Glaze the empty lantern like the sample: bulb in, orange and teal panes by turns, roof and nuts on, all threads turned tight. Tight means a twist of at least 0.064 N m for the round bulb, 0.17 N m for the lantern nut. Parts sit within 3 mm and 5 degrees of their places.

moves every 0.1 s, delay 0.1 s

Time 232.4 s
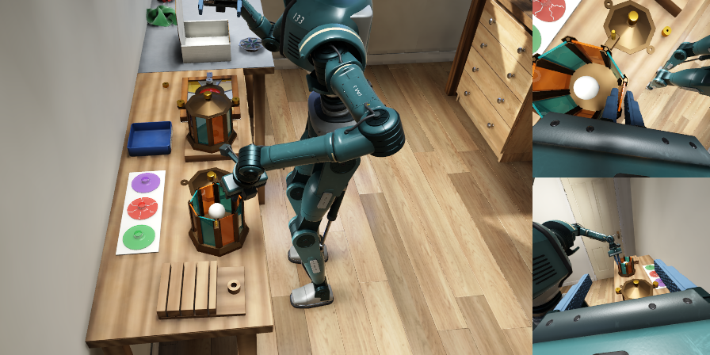C543 R466660616502507400400492498110e512714680 L484729477481592536588500547017e563650449

hold
hold
hold
L500488500
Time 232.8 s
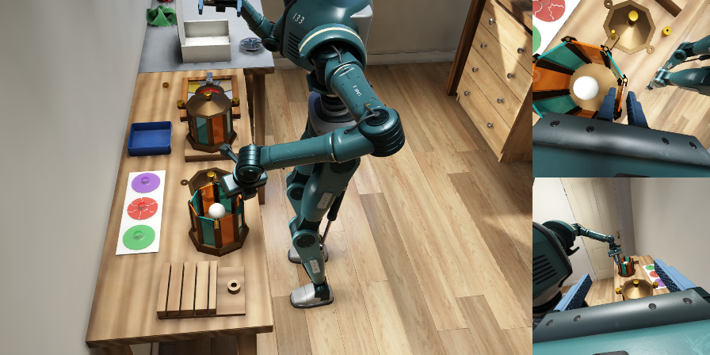C543 R466660616502507400400492498110e512714680 L484729477481592535588500547020e563650449

L500475500
L499461502e512502503
L498456506500498499526
L493470515498487496500
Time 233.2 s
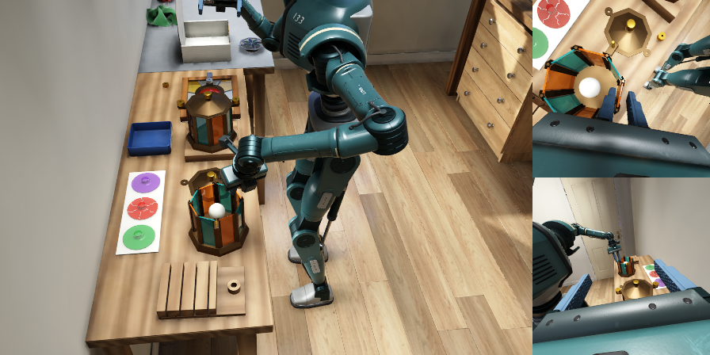C543 R466660616502507400400492498110e512714680 L484722477481592535588500547020e566650450

L489490524497474492500
L486504531497466491500
L485508534497462491500
L486509536497461493500
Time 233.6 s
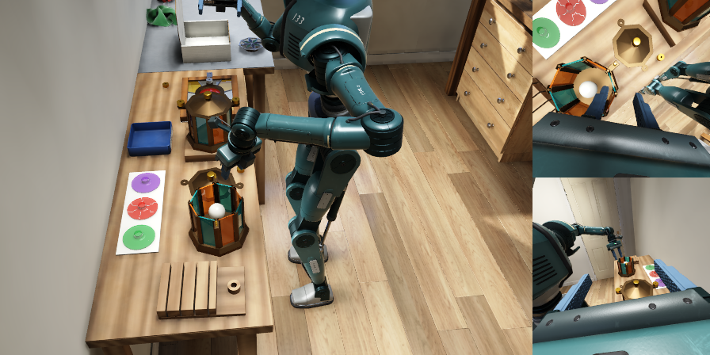C543 R466660616502507400400492498110e512714680 L479713486480595525569496572046e562651449

L487508536497461495500
L489508537498461497500
L491507538498460498500
L493505538498460499500
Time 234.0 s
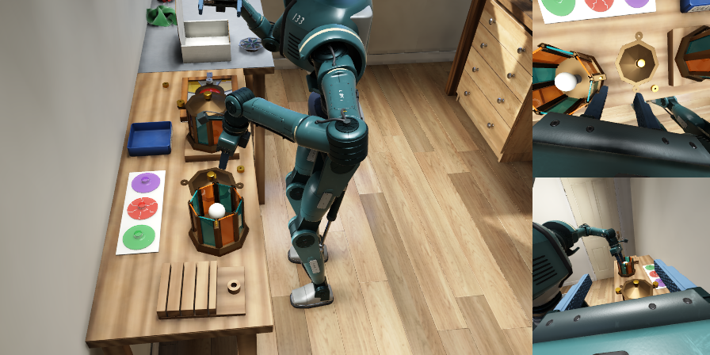C543 R466660616502507400400492498110e512714680 L474716499477597510527497596046e543655447

L495504539498460501500
L496505538498461502500e432519525
L496508534498463503500e437518530
L493519521498474503500e458516524
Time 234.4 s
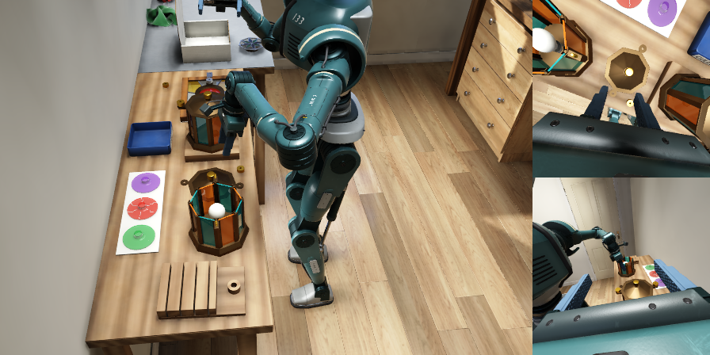C543 R466660616502507400400492498110e512714680 L471718517475596490465500594046e516664454

L491532509499486502500e481517514
L490538499
L491537495
L492528495
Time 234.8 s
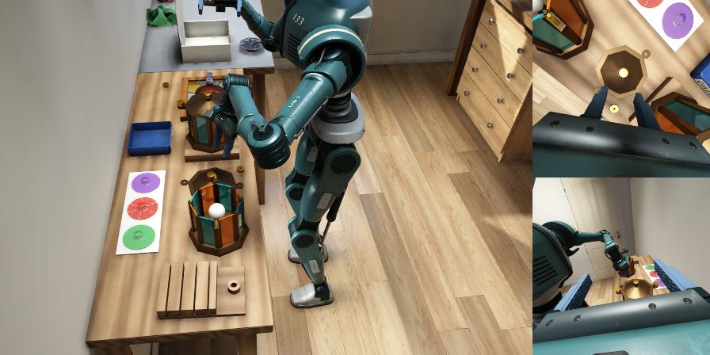C543 R466659616502507400400492498110e512714680 L467729523475595482442501582046e504671461

L495519496
L497509498
hold
L500500500
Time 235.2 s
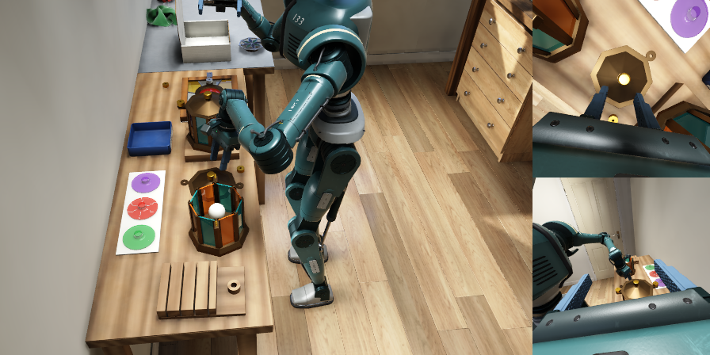C543 R466660616502507400400492498110e512714680 L465738521475595482443501582046e506674461

hold
hold
L496499498
L493497497
L492497496
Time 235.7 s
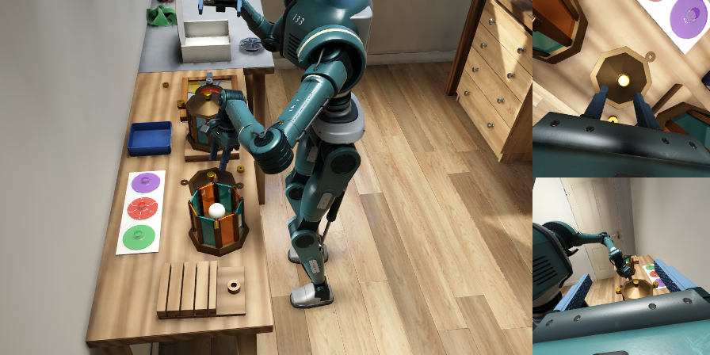C543 R466660616502507400400492498110e512714680 L464738520475595482443500582046e506674461

L494498497
L496499498
hold
L500500500
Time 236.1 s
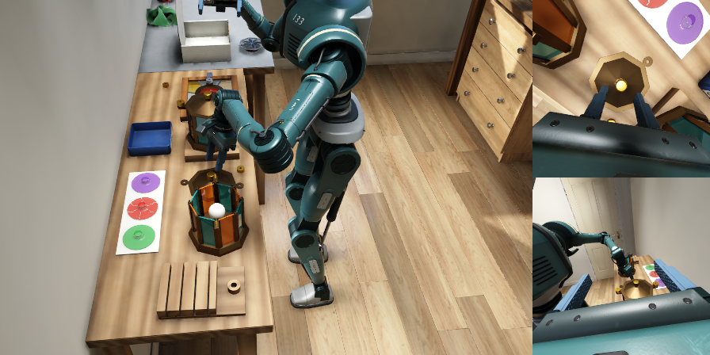C543 R466660616502507400400492498110e512714680 L462737519475595482443500582046e506673461

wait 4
L501500500
hold
hold
hold
L498509498
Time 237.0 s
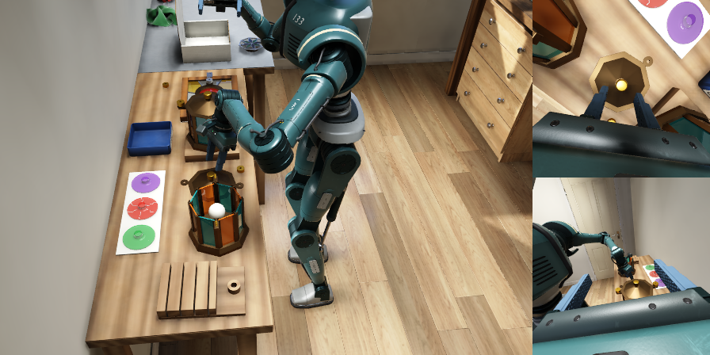C543 R466660616502507400400492498110e512714680 L462737519475595482443500582046e506673461

L496518496
L495523495
L494523496501500501500
L495520497
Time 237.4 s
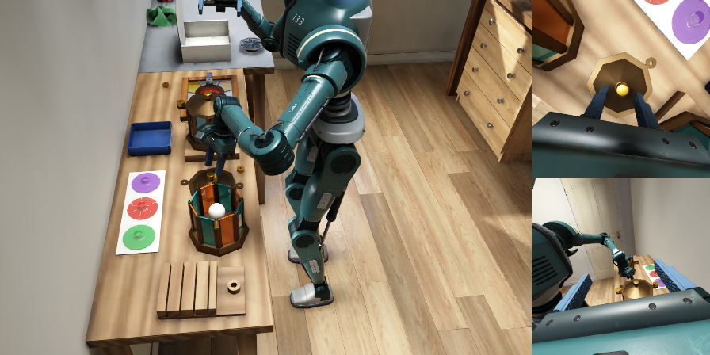C543 R466660616502507400400492498110e512714680 L461742518475595482443501582046e506675461

L496516497
L497509498
hold
hold
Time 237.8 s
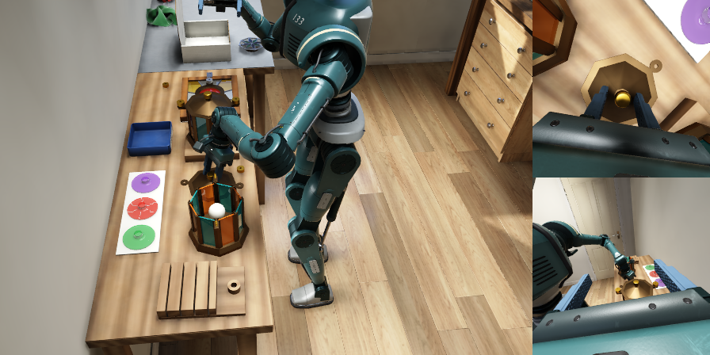C543 R466660616502507400400492498110e512714680 L459750517474595483443499582046e507678462

L501499500500500500460
L500499500500499500460
L500500500500499500460
L500500500500500500463
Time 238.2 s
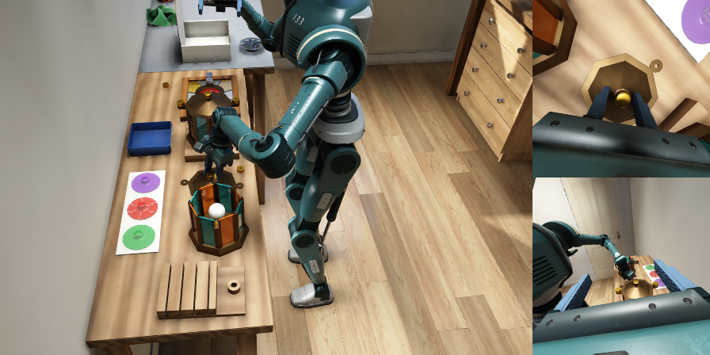C543 R466660616502507400400492498110e512714680 L459750517474595483442499582036e507678462

hold
hold
hold
hold
L500489500
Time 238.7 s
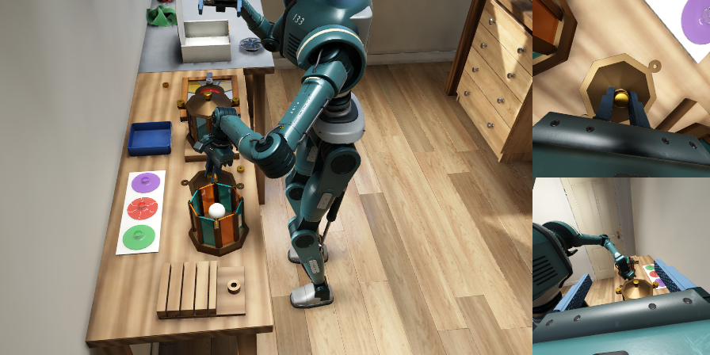C543 R466660616502507400400492498110e512714680 L459750517474595483442499582025e507678462

L500477500e498487497
L499463501500501500500
L500455500500503500500
L499449500500506500500
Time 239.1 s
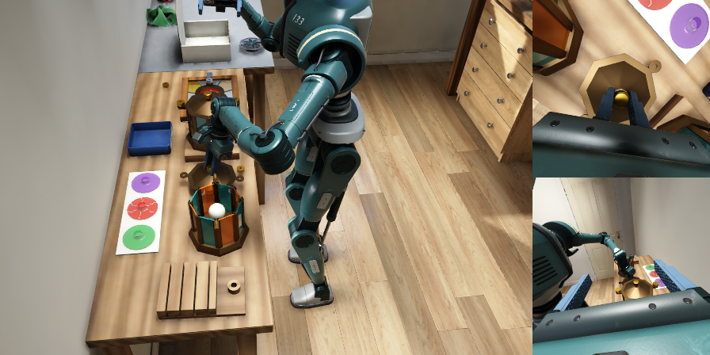C543 R466660616502507400400492498110e512714680 L459739517475595483443500582025e507673461

L499446500499510501500
L500445498499512501500
L502448495500513501500
L505460488500518500500
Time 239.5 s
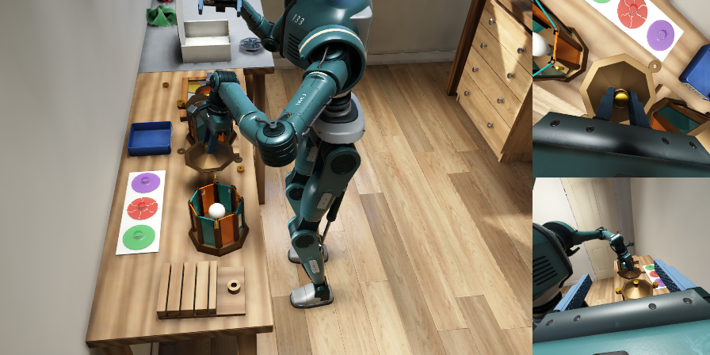C543 R466660616502506400400492498110e512714680 L459717516472595486455500589025e509665457

L509474481500524500500
L512487475500528501500
L514494471500530501500
L516499468500531500500
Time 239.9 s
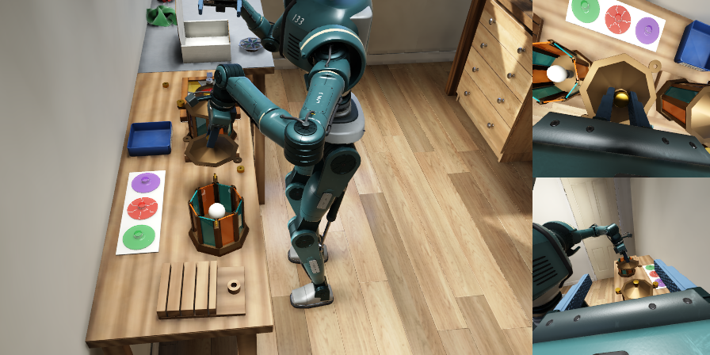C543 R466660616502506400400492498110e512714680 L463707508470595497489499599025e523658451

L516500467500531500500
L517500467499531501500
L518500467499531501500
L518500466499531501500
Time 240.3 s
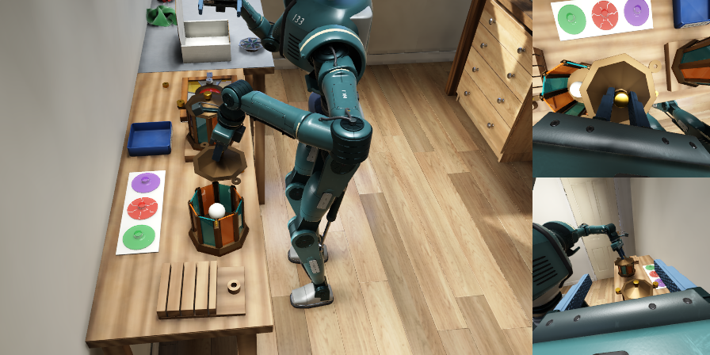C543 R466660616502506400400492498110e512714680 L471707494472595511533499594025e547654447

L517501466500530500500e531496504
L514503468500525500500e523499504
L511504470499518500500
L508504477499509500500
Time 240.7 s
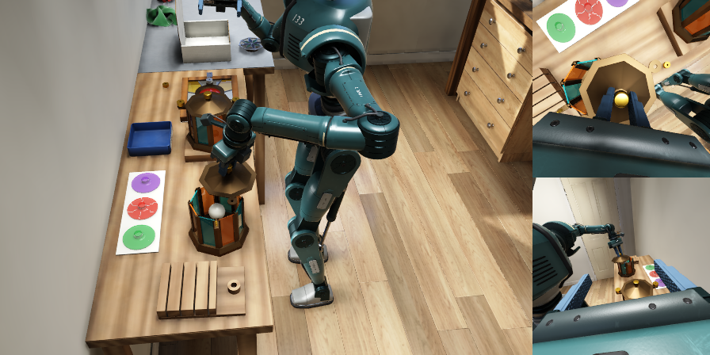C543 R466660616502507400400492498110e512714680 L477709481479595522566498575025e561652449

L505503485
L502502492
L501501497
L500500499
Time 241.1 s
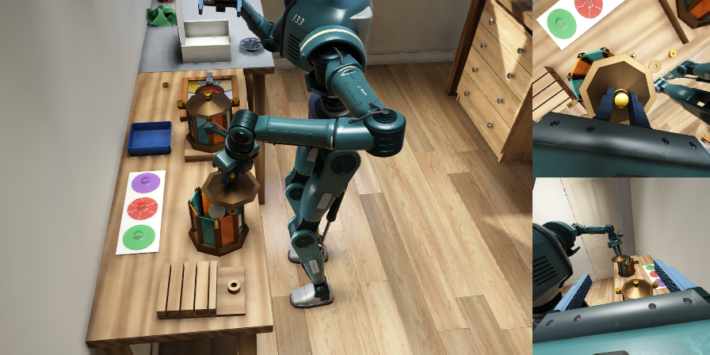C543 R466659616502507400400492498110e512714680 L479710475480595522570498571025e564651450

hold
hold
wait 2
L492500496
L483501492499501499500
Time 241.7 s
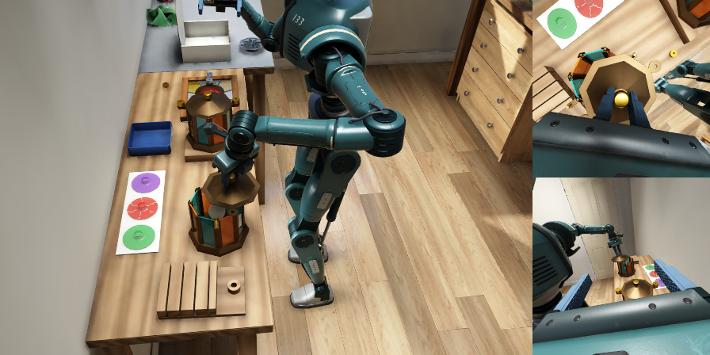C543 R466660616502507400400492498110e512714680 L479710474480595522570498571025e564651450

L478502490
L478502490499500499500
L484503492
L492504495
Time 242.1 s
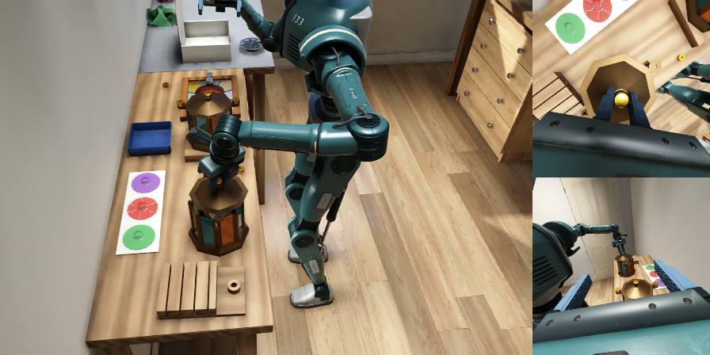C543 R466660616502507400400492498110e512714680 L470711470482596521570498571025e556652448

L497505498
L499504500
L500503500
L500503500
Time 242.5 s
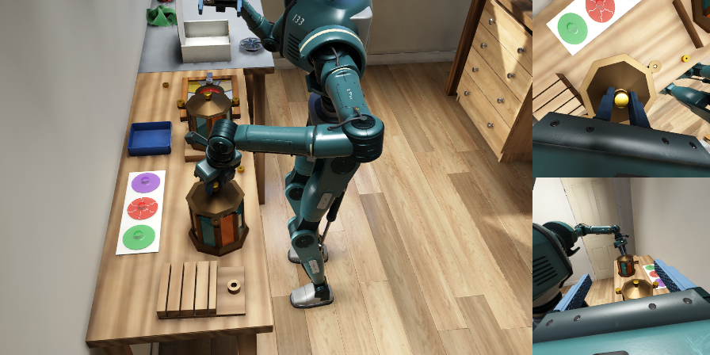C543 R466660616502507400400492498110e512714680 L469713470482596521570498571025e553653448

L501504500
L501505500
L501505500
L500505500
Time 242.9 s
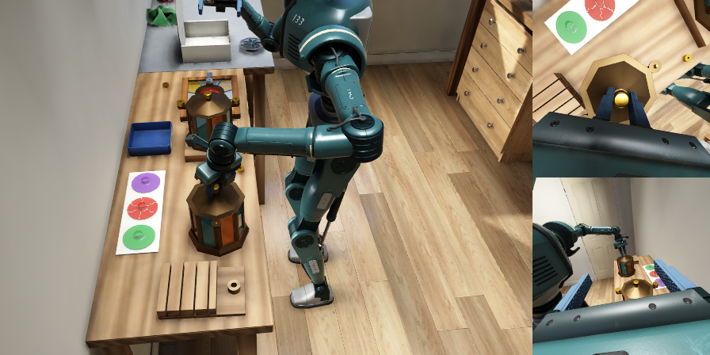C543 R466660616502507400400492498110e512714680 L469716470482596521570498571025e553653448

L500504500
L500503500
hold
hold
L500501500500500500521
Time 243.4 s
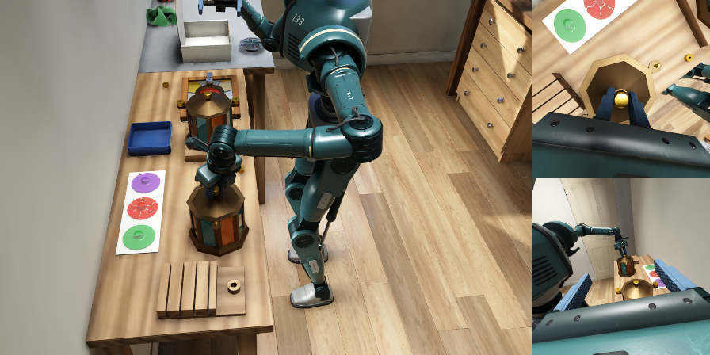C543 R466659616502507400400492498110e512714680 L469717470482596521570498571025e553653448

hold
hold
hold
hold
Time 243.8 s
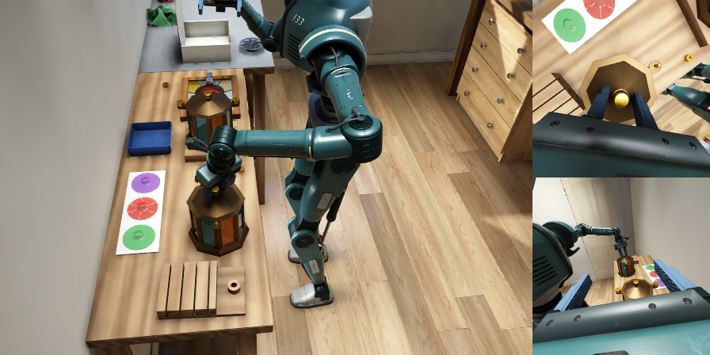C543 R466660616502507400400492498110e512714680 L469718470482596521570498571045e553653448

hold
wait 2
R493511500505500504460 L500488500
R485525500510499509460 L501476499499499500514
R476540502516497513460 L506471491498491499500
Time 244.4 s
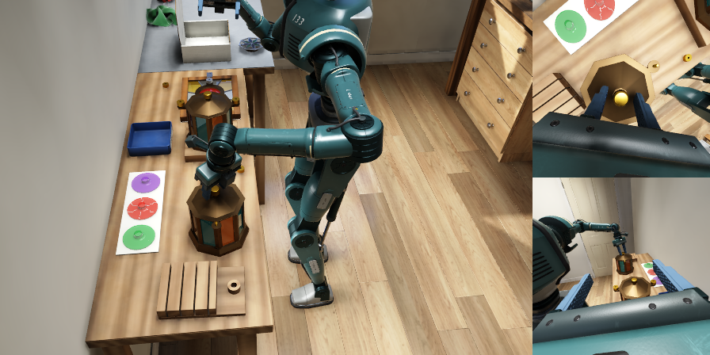C543 R464663616501511401401488497101e511714680 L469714470482596521570498571046e553653448

R469552505521496517460 L512474481498481498500
R463558509524494520460 L517481471497471497500
R462559513526492520460 L521487465496464498500e526498505
R461559518527490520468 L523490462496461499500
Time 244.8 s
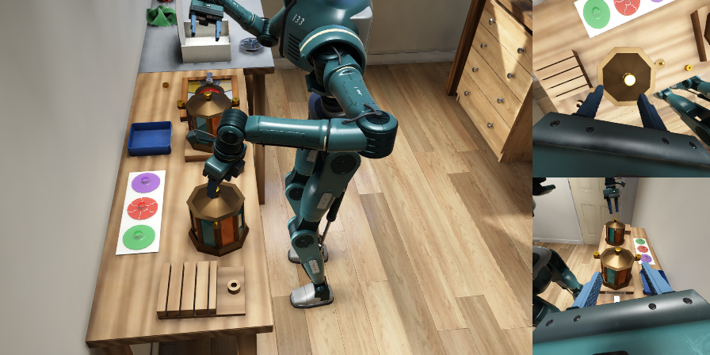C543 R451684618502541409407467483065e507710682 L475705461480597511545500590060e560651449

R460557522527488519500e482476512 L524490461496461501500
R459554527527486518500 L524489461496461502500
R458552532528485517500 L524488461497461504500
R458548535528483515500 L524487462497461506500e526496511
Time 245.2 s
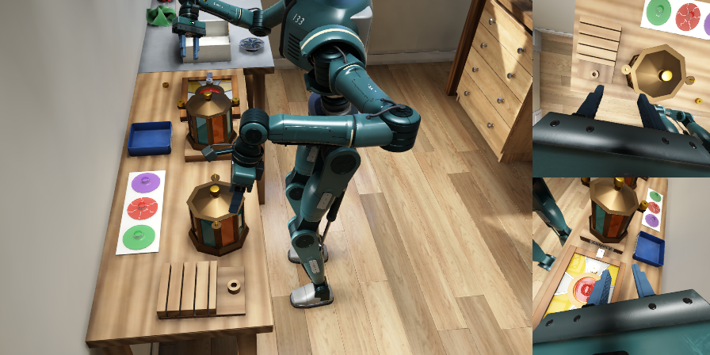C543 R434708629502573432423457452038e499701686 L484700444476597492489505599060e571650452

R456544539529481514500 L525486462497461508500e523500511
R455539542529479512500 L524484464497464509500
R455535545530477510500 L522485467498467509500
R457531546529477508500 L517489474498474508500
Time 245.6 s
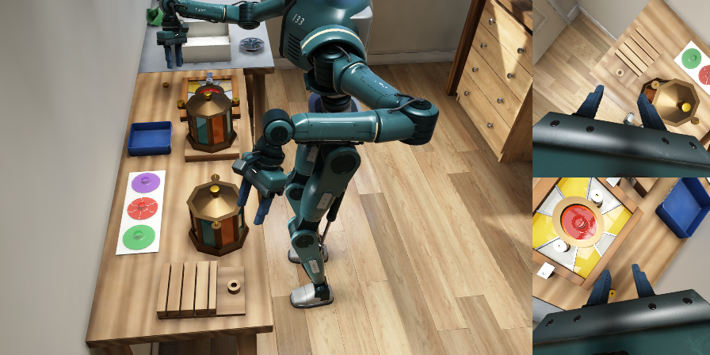C543 R418724643502593463445470422038e488693682 L494695431474594477443505582060e582649456

R462528544527479506500 L511492482499482506500
R474530528518486503500 L506496491499492503500
R485533510 L502498497500498501500
R493529500 L500500500500500500500
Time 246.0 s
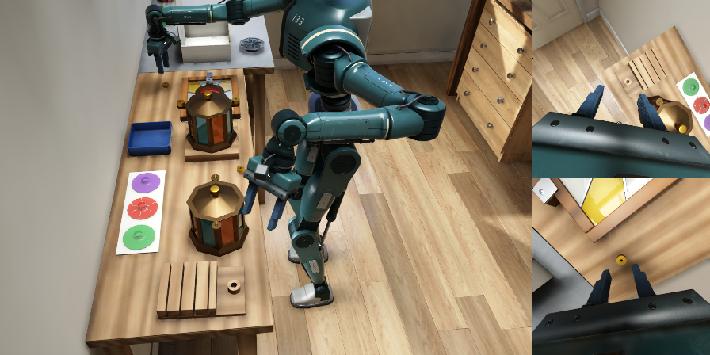C543 R404739661502600500472500404038e478685674 L499691422473591467423500563060e586648459

R498520498
R500511498500500501500
hold
hold
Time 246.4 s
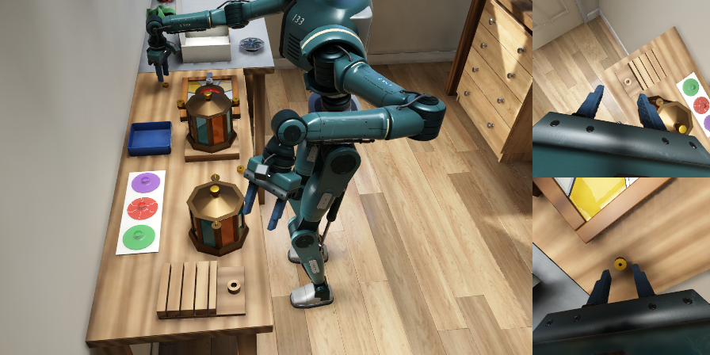C543 R403746661501600500472500404038e477687671 L499691422473591468423500563060e586648459

hold
hold
R501507500500497500500
R501514501500495501500
R501517501500495500500
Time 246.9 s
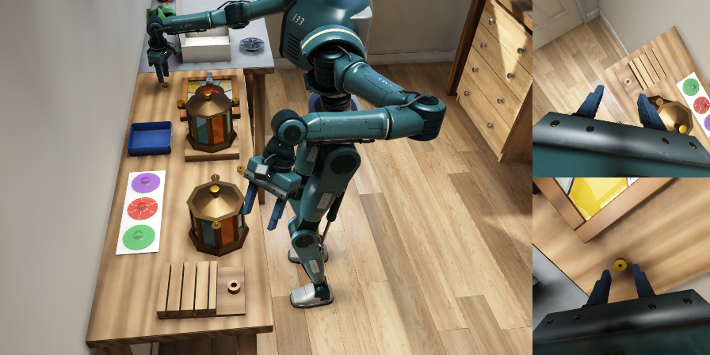C543 R403748661500600500475500403038e477687671 L499691422473591468423500563060e586648459

R501516501500496500500
R501514499
R501512499
hold
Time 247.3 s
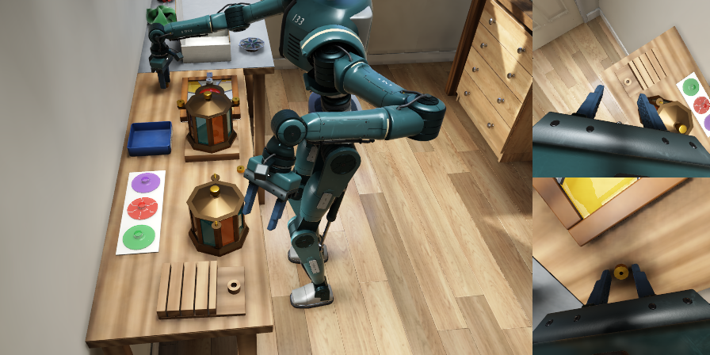C543 R403754661500600500479500402038e477689670 L499691422473591468423500563060e586648459

R500502500
hold
R499500500500500500493
hold
R500500500
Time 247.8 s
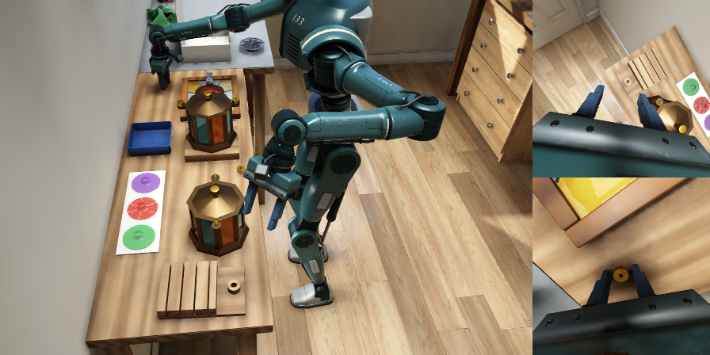C543 R403756661500600500479500402038e477690669 L499691422473591468423500563060e586648459

R501500500500500500493
hold
R500500500500500500493
hold
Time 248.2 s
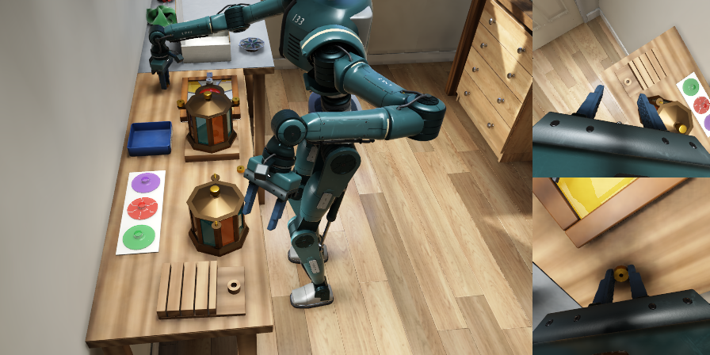C543 R403756661500600500479500402024e477690669 L499691422473591468423500563060e586648459

hold
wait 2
R500489500e502500503
R500476500e502497507
R500466501
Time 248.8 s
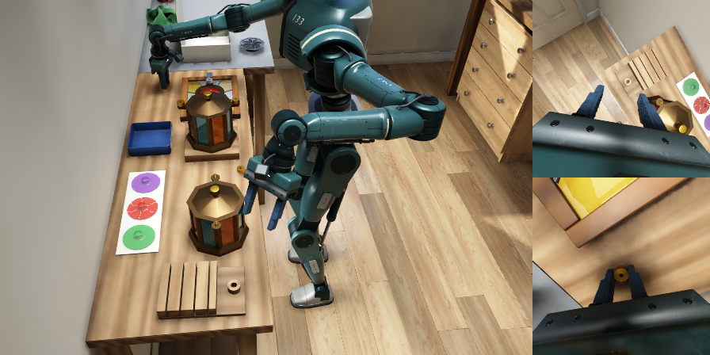C543 R403755661500600500479500402024e477690669 L499691422473591468423500563060e586648459

R500464501
R500470501
R500480499
R500490500
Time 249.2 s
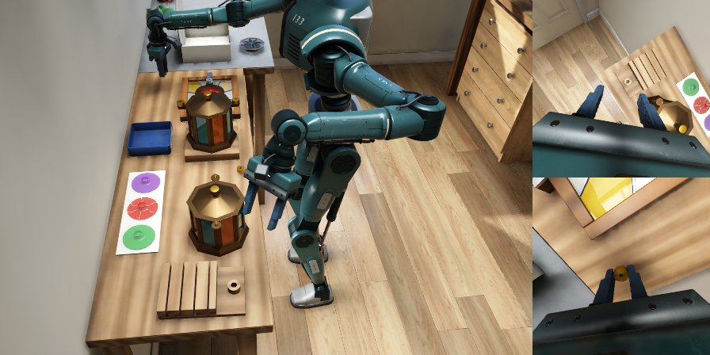C543 R403741661500600500480500402024e478686673 L499691422473591468423500563060e586648459

hold
hold
hold
hold
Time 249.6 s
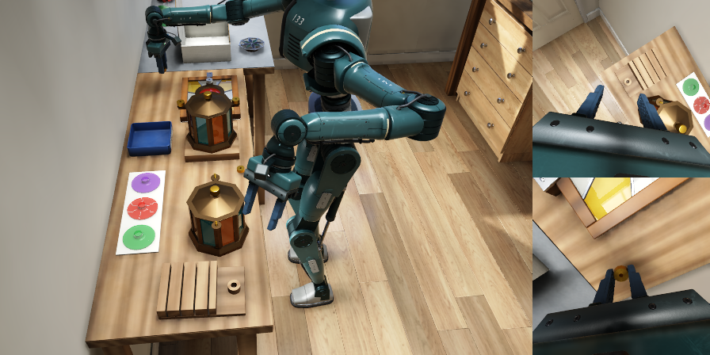C543 R403738661500600500479500402024e477685674 L499691422473591468423500563060e586648459

B500503500
B499508500
B499513500
B499518500
B500523501
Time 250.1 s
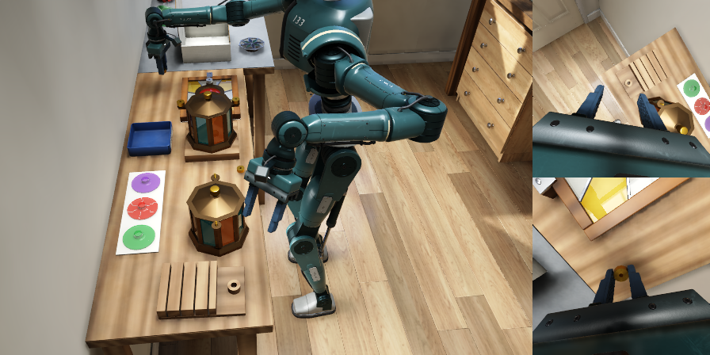C543 R404738659500600500479500402024e478685671 L499691421474591467423500563060e587648456

B499527501
B499530500
B499533500
B499536500
